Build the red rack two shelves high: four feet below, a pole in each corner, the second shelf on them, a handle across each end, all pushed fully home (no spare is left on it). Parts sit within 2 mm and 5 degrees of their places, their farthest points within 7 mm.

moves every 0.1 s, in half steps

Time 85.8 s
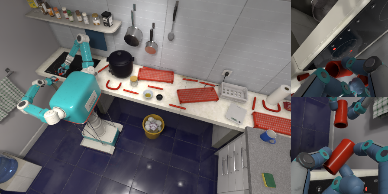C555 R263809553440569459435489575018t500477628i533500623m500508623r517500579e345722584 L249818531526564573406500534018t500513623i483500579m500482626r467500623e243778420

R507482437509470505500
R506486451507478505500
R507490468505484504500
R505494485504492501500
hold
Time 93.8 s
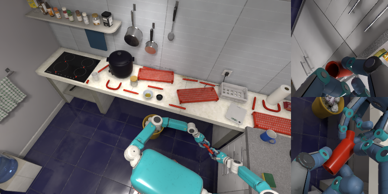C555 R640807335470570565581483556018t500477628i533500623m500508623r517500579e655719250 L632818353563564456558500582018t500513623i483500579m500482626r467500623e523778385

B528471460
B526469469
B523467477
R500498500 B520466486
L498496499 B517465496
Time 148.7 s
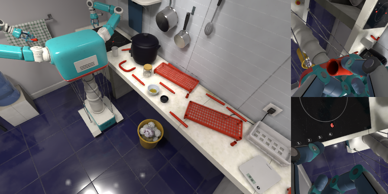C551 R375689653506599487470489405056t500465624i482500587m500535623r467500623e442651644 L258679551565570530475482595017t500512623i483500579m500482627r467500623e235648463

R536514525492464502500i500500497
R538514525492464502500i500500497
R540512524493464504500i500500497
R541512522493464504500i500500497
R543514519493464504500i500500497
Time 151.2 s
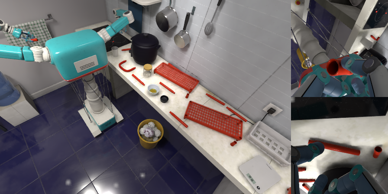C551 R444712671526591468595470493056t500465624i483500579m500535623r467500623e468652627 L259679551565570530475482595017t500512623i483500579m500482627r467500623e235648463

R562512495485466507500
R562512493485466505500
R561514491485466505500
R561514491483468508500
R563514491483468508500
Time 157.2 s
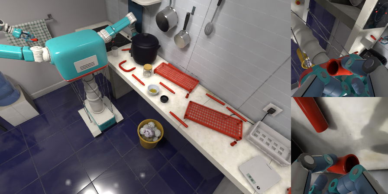C551 R491738660539582458573500568019t500487623i483500579m500519628r467500623e473653623 L259679551565570530475482595017t500512623i483500579m500482627r467500623e235648463

R411468496508520510500
R403474496506520511500
R399478495504520509500
R399480495502520510500
R398480493502520510500
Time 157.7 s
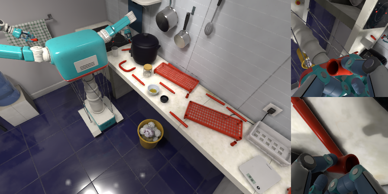C551 R461730660522588457585505552019t500487623i483500579m500519628r467500623e472650622 L259679551565570530475482595017t500512623i483500579m500482627r467500623e235648463

R398480491502518508500
R397480489500518508500
R397480489499518506500
R399478487497518505500
R399478485497516505500e479514525
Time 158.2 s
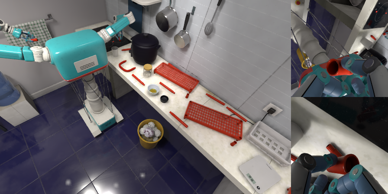C551 R433725657508588454592510537019t500487623i483500579m500519628r467500623e469653627 L259679551565570530475482595017t500512623i483500579m500482627r467500623e235648463

R399480485497514503500e473514528
R398480483497514503500
R400480481494514501500
R399478479494514499500
R399478477494514499500
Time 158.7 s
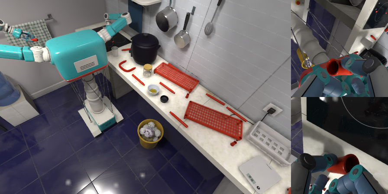C551 R404720652501586449596513524019t500487623i483500579m500519628r467500623e460659636 L259679551565570530475482595017t500512623i483500579m500482627r467500623e235648463

R401478476493512497500
R400478474493510495500
R402478472495510495500
R401478468494510493500
R403476466494510491500e422508529 Le500500500
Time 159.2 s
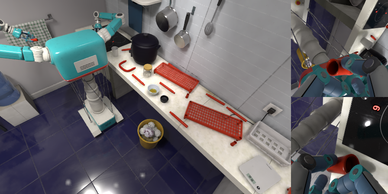C551 R376714644500583444599509513019t500487623i483500579m500519628r467500623e443665646 L259679551565570530475482595017t500512623i483500579m500482627r467500623e235648463

R409478468496508491500
R416478469498506490500
R435482473498506492500
R455488481499504494500
R479492490499502496500
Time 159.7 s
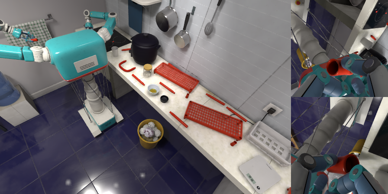C551 R357709637503581441600501508019t500487623i483500579m500519628r467500623e424666650 L258679551565570530475482595017t500512623i483500579m500482627r467500623e235648463

R495496497
hold
hold
R499498496 L497496497
B507498497
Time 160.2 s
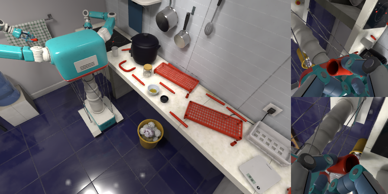C551 R355709636504581441600500507019t500487623i483500579m500519628r467500623e423666650 L258679551565570530476482595017t500512623i483500579m500482627r467500623e235648463

B521498493
L499500506 B534498492
L496502509 B545499493
B553499489
B557499486
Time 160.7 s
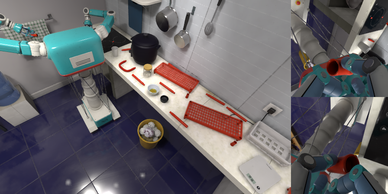C551 R350709653500581441600500501019t500487623i483500579m500519628r467500623e419666662 L248679574567570526482482597017t500512623i483500579m500482627r467500623e220648488

B558498487
B554498488
B546498493
B536497499
B523497505
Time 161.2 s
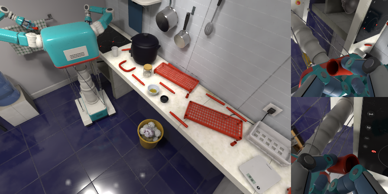C551 R344709675495581441600500492019t500487623i483500579m500519628r467500623e414666678 L236679605569570520490482598017t500512623i483500579m500482627r467500623e201648522

B507496511
B491496500
B475498473
R507496496 L505496497 B462500447
L506496499 B452501430
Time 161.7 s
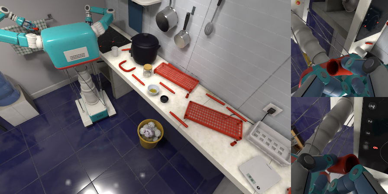C551 R351709668494581441600500490019t500487623i483500579m500519628r467500623e421666670 L241679600569570518492482598017t500512623i483500579m500482627r467500623e204648518

R503496497 L502498500 B446501423
B445500420
L500498502 B448498422
L500498502 B456497427
B468496436
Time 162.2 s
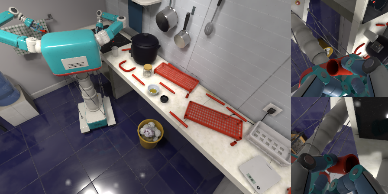C551 R383709638483581444596500472019t500487623i483500579m500519628r467500623e452666628 L262678592571570506510482598017t500512623i483500579m500482627r467500623e210649519

B483495451
L499500504 B493495467
R497500505 L498500502 B492496488
R493496497 L494498493 B484495502
B475496505
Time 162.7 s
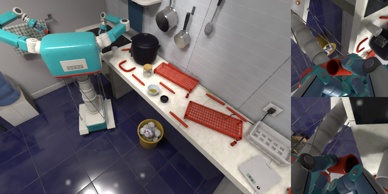C551 R389709630481581444595500468019t500487623i483500579m500519628r467500623e458666616 L267679589571570502514482597017t500512623i483500579m500482627r467500623e213649516

B467498502
B460498508
B453499515
B446500518
B441501524
